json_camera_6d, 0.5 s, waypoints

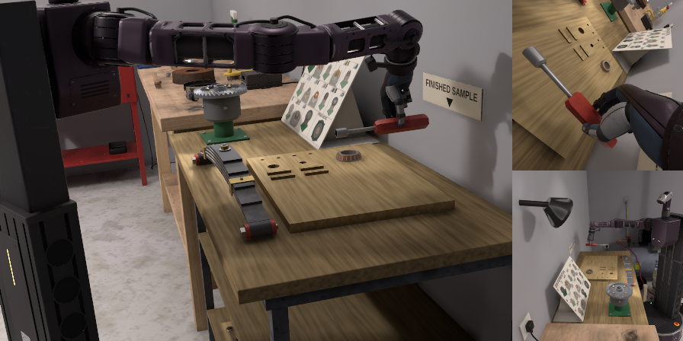R 304 -105 1324, 29 95 8, -18 -3 98, 22, tips 19 22 104, 22 58 106, 5 57 107, -8 36 47, -18 35 42. Base. Camera 514, -7 -95 -31
{"arm": {"position": [0.304, -0.105, 1.324], "rotation": [-0.941, 0.296, -0.166, -0.182, -0.028, 0.983], "gripper": 0.022, "thumb": [0.019, 0.022, 0.104], "index": [0.022, 0.058, 0.106], "middle": [0.005, 0.057, 0.107], "ring": [-0.008, 0.036, 0.047], "little": [-0.018, 0.035, 0.042]}, "base": [0.000, 0.000, 0.000]}

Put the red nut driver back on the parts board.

{"arm": {"position": [0.304, -0.106, 1.325], "rotation": [-0.940, 0.296, -0.171, -0.187, -0.026, 0.982], "gripper": 0.007, "thumb": [0.017, 0.043, 0.097], "index": [0.020, 0.045, 0.103], "middle": [0.004, 0.044, 0.102], "ring": [-0.008, 0.037, 0.047], "little": [-0.018, 0.035, 0.042]}, "base": [-0.008, -0.043, 0.000]}
